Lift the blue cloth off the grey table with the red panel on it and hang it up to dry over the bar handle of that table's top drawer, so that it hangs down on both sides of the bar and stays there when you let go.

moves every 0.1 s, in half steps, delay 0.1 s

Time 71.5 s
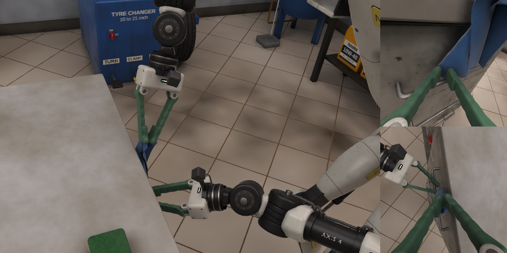C539 R489648417485589457413468464002e515563521 L488686408407531520521500598013e618650343

hold
hold
hold
hold
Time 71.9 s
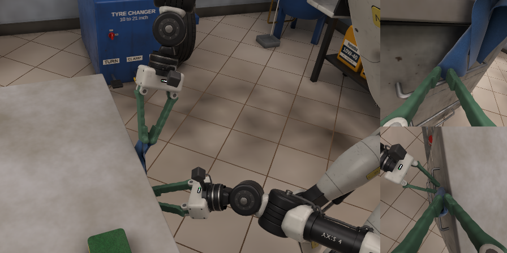C539 R489648417485589457413468464002e515563521 L488686408407531520521500598013e618650343

hold
hold
hold
hold
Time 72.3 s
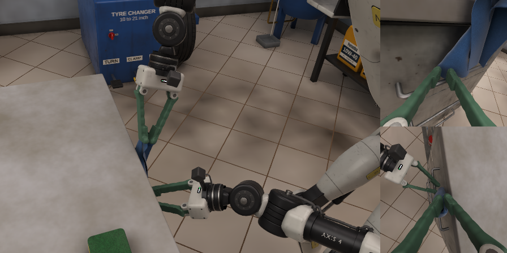C539 R489648417485589457413468464002e515563521 L488686408407531520521500598013e618650343

hold
hold
hold
hold
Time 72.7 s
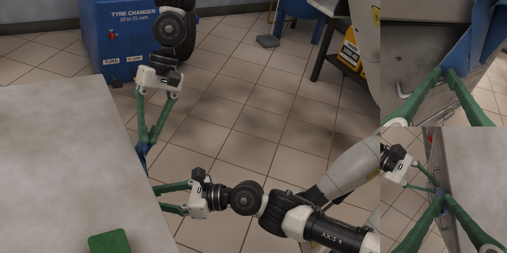C539 R489648417485589457413468464002e515563521 L488686408407531520521500598013e618650343

hold
hold
hold
hold
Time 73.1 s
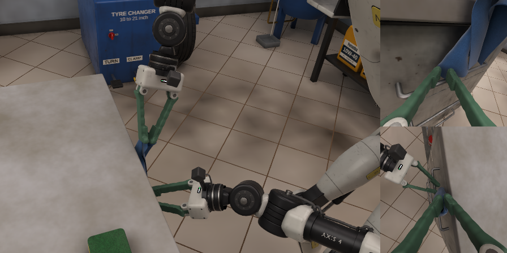C539 R489648417485589457413468464002e515563521 L488686408407531520521500598013e618650343

hold
hold
hold
hold
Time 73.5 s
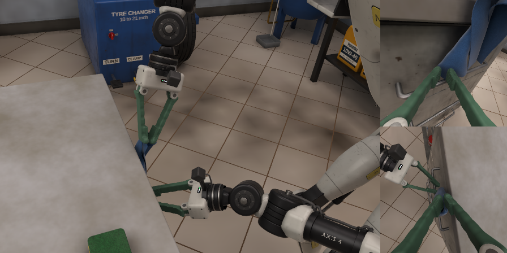C539 R489648417485589457413468464002e515563521 L488686408407531520521500598013e618650343

hold
hold
hold
hold
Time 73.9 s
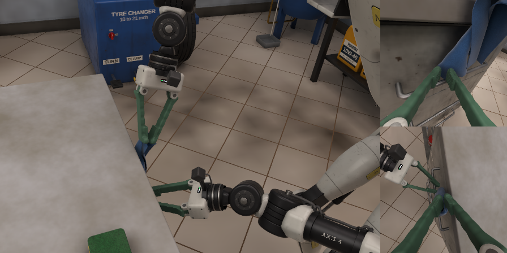C539 R489648417485589457413468464002e515563521 L488686408407531520521500598013e618650343

hold
hold
hold
hold
